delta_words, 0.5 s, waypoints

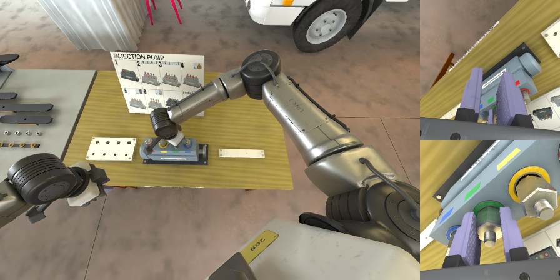R -152 612 241, 0 100 0, -83 0 56, 26. L -318 472 43, 0 100 0, -56 0 83, 20. Base. Camera 791, 0 93 38, 100 0 0

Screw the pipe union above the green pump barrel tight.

R right 0 ccw 42 open 12 L right 0 B500500500
